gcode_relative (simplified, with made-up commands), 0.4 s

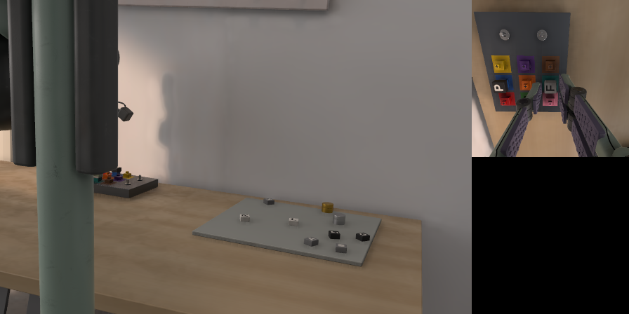R 774 270 777, 0 0 -100, -100 4 0, 25. Base. Camera -241 -390 1027, 94 30 -18, 32 -95 6

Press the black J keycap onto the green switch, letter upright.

G91 G1 X-5.2 Y-32.4 Z20.4 A0.0 B0.0 C-4.0 S25.3
